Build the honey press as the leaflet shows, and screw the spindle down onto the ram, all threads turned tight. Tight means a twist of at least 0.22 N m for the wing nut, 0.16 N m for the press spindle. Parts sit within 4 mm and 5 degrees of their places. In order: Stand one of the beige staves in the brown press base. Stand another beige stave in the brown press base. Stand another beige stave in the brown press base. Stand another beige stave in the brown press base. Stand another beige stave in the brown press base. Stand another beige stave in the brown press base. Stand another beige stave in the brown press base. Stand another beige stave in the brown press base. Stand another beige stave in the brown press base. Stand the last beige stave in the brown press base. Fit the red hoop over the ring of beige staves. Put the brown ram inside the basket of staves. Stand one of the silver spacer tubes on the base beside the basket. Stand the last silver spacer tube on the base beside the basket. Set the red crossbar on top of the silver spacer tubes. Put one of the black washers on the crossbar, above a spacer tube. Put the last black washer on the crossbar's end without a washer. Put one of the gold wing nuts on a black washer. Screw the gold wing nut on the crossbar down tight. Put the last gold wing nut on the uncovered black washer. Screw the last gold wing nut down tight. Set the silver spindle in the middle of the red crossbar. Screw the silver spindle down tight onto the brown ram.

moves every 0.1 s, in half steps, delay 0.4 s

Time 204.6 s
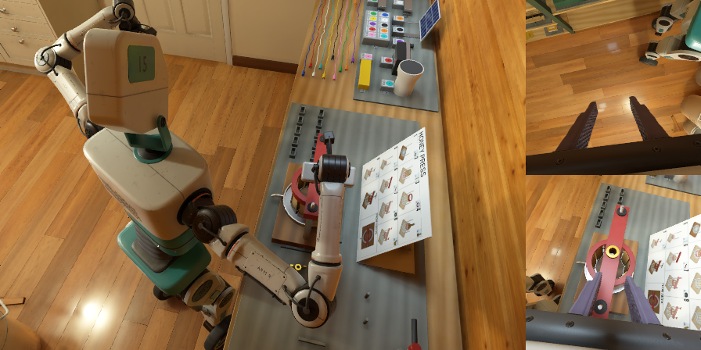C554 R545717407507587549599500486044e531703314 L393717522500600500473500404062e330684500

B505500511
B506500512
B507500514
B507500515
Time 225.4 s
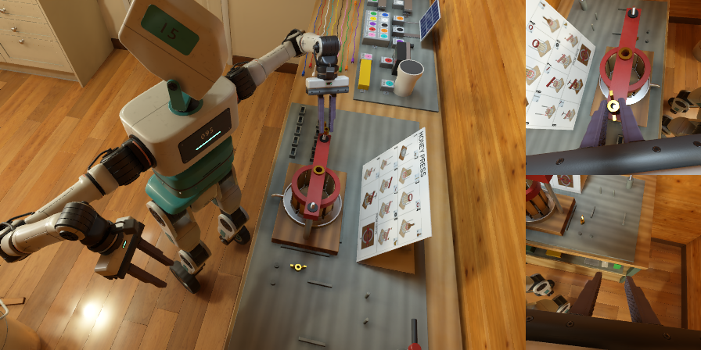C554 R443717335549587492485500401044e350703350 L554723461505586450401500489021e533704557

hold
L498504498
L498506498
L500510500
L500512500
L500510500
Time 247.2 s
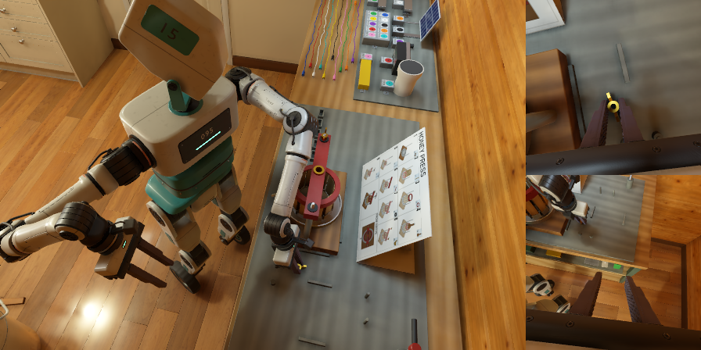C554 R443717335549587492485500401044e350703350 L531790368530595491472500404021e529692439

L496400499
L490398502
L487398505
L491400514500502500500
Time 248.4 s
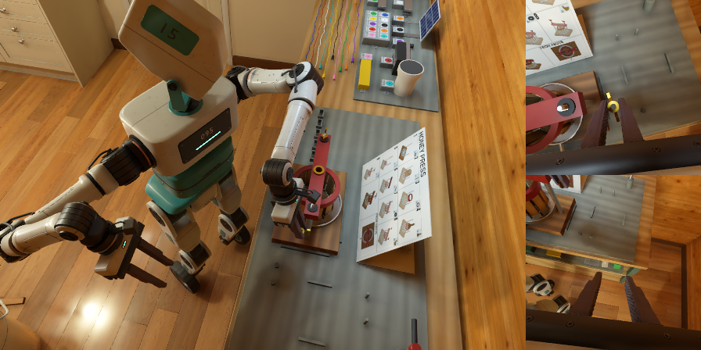C554 R443717335549587492485500401044e350703350 L530735376529595489465500406021e531663456

L516500523
L507516511
L502518502
L500512500
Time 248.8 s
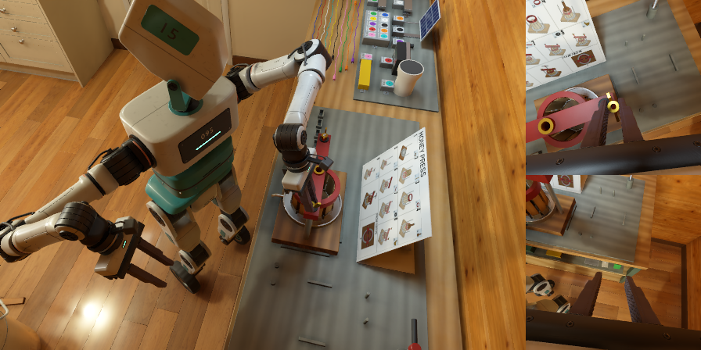C554 R443717335549587492485500401044e350703350 L537722390528595487459499409021e536657472

hold
hold
hold
hold
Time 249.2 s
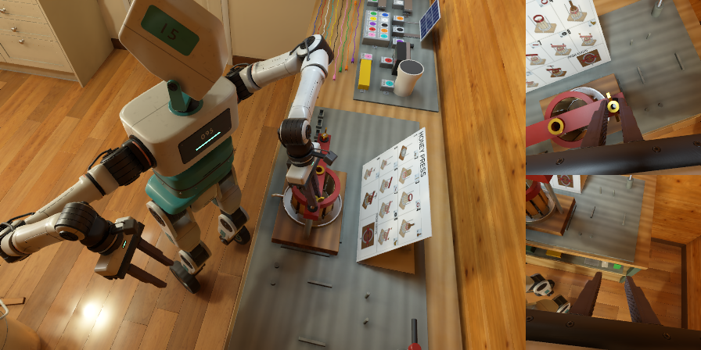C554 R443717335549587492485500401044e350703350 L539724393528595488459500409021e538658475

L500502498
hold
L498504498
L498506498
L500508498
L500510500
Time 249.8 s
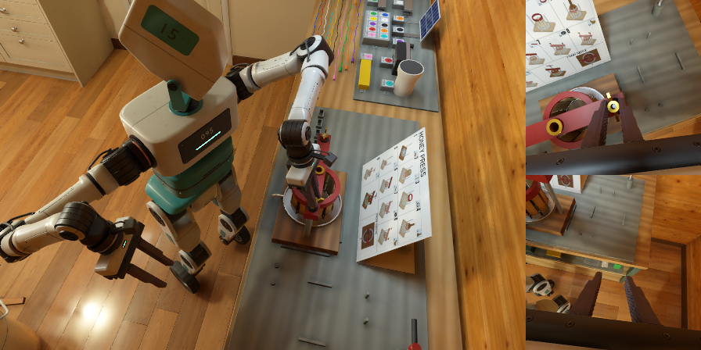C554 R443717335549587492485500401044e350703350 L539725393528595488459500409021e538658475

L500512500
L500512500
L500510500
L500510500
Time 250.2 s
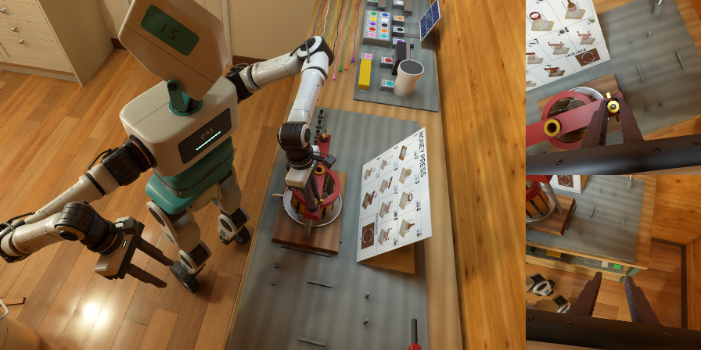C554 R443717335549587492485500401044e350703350 L539726393528595488459500409021e538658474

L500512500
L500512498
L500512498500510500500
L500500500500500500500
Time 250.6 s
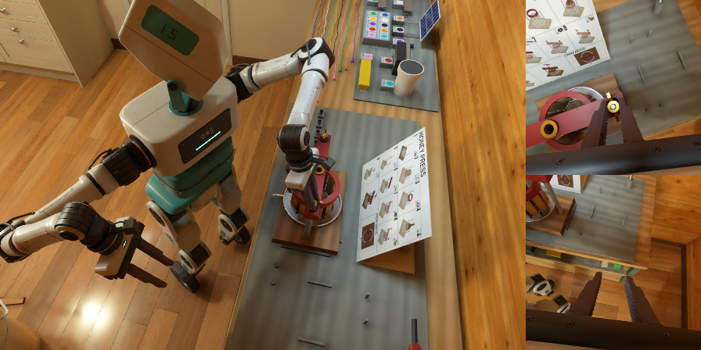C554 R443717335549587492485500401044e350703350 L539729393528595488459500409021e539659474

hold
hold
hold
hold
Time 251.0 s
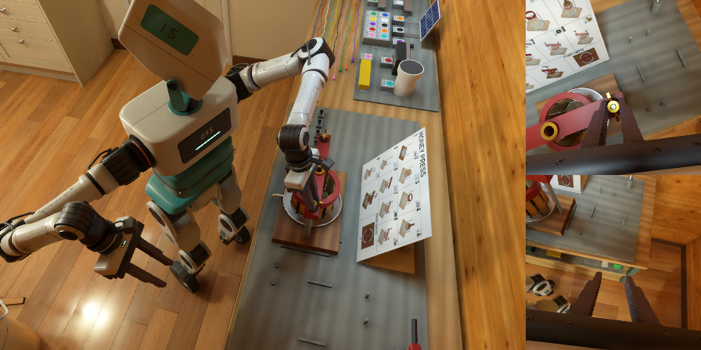C554 R442717335549587492485500401044e350703350 L539729393528595487457500410021e539659474

hold
L500500498500516500500
L502502498500530502500
L502502498500536502500
L502502498500536500500
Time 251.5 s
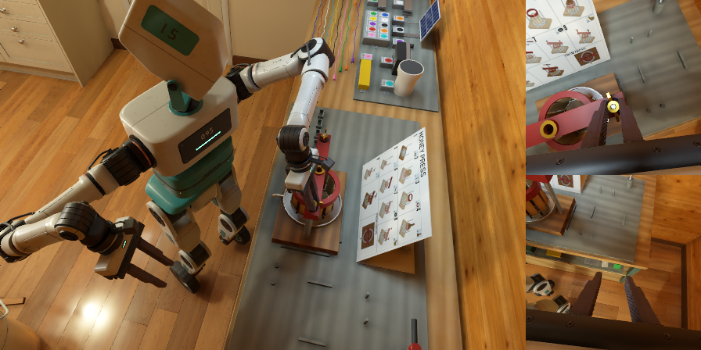C554 R443717335549587492485500401044e350703350 L539729393528595488459500409021e539659474

L502502498500536500500
L502502498500536500500
L502502498500538500500
L502502498500538500500
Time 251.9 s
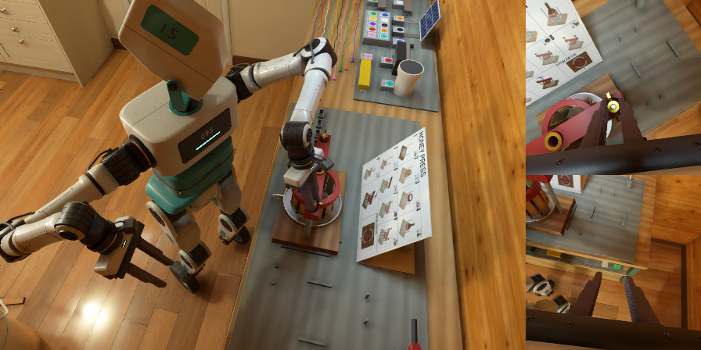C554 R443717335549587492485500401044e350703350 L539729393524595482440500420021e542661477

L502502498500536500500
L502502498500532500500
L502502498500520500500
L503502497500508500500
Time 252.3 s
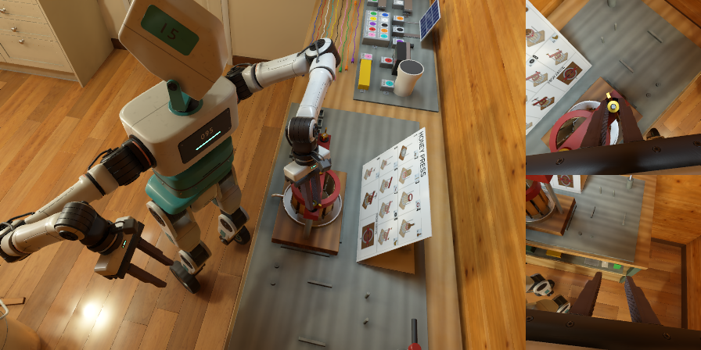C554 R443717335549587492485500401044e350703350 L539729393519595477423500437021e545664481

hold
hold
L502500500
hold
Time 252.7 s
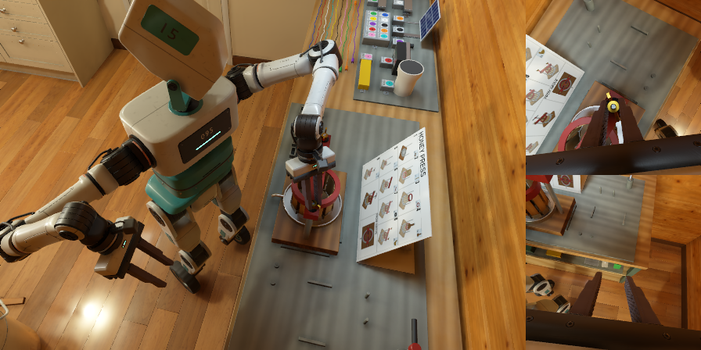C554 R443717335549587492485500401044e350703350 L539729393514595473411500455021e548667484

hold
hold
L500500500
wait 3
L500500500500500500540
L500500500500500500540
L500500500500500500540
L500500500500500500540
L500500500500500500540
hold
hold
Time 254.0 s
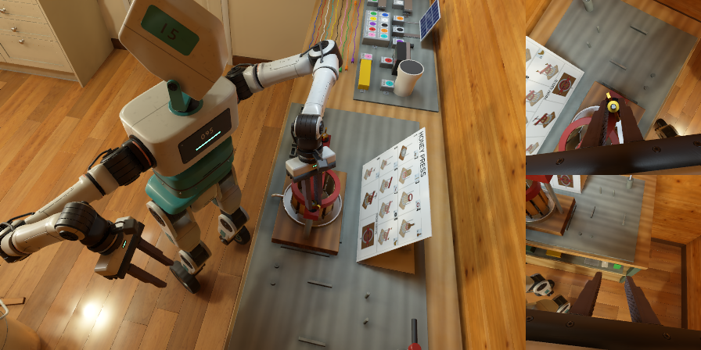C554 R443717335549587492485500401044e350703350 L539729393513595473410500456021e548667484

L500502500502500502500
L502502500507500503500
L502504500513500505500
L502504500521500510500
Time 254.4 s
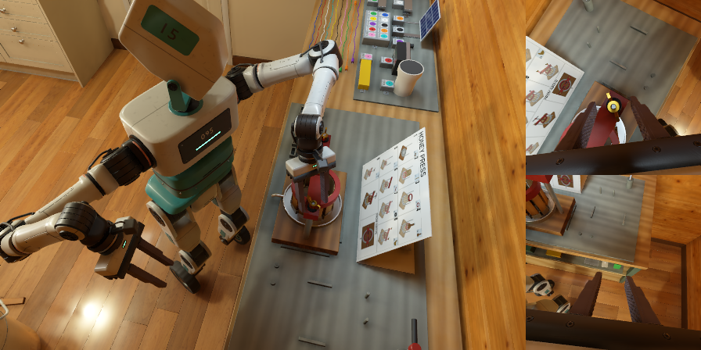C554 R443717335549587492485500401044e350703350 L539729393513595473410500456065e548667484

L500504500525500513500
L498502502527500512500
L498502502523500509500
L498502500514500507500
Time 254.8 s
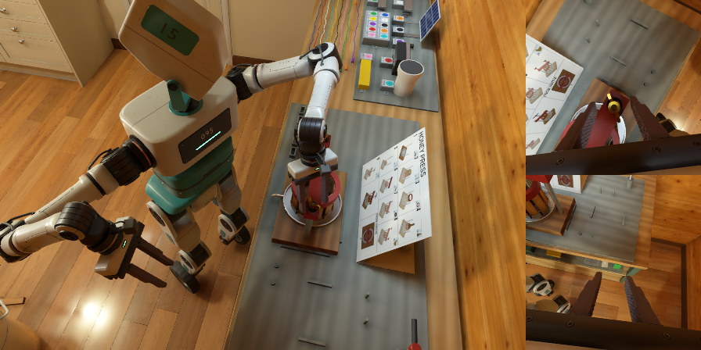C554 R443717335549587492485500401044e350703350 L539730393510597480410500456065e547668481

L493500497507500503500
L488500492
L492500475500496500500
L503500452500490500500
